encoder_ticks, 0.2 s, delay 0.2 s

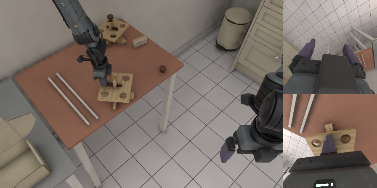R joints -30 77 -60 100 2 -21 -2, 8 -468 97, 1 0 -100, -100 8 -1, 0. L joints 24 -9 -40 90 21 -115 21, 463 -32 363, 0 0 -100, 0 -100 0, 94. Torso joints 767. Base. Camera 687 -293 935, -59 0 -81, 0 100 0
1702,2925,1360,3189,2072,1804,2021,0,2317,1950,1597,3072,2284,739,2283,94,767,0,0,2048

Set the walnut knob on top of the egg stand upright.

1693,2949,1359,3208,2079,1806,2029,0,2317,1949,1597,3071,2284,739,2284,94,767,0,0,2048
